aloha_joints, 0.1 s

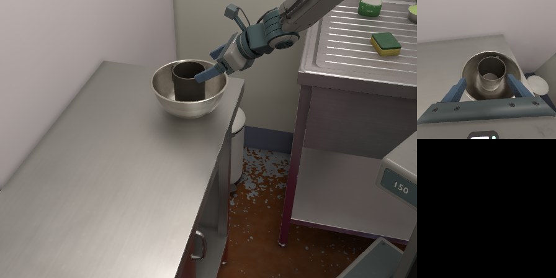R joints 38 30 -37 118 -40 -22 -136, 294 -562 1052, 31 -72 -62, -89 -45 7, 91. Torso joints 574. Camera 950 192 1679, -50 -57 -66, -75 66 -1
[0.658, 0.530, -0.642, 2.067, -0.690, -0.385, -2.381, 0.83, 0.574]

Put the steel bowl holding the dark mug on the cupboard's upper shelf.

[0.447, 0.543, -0.795, 2.145, -0.555, -0.422, -2.557, 0.53, 0.574]
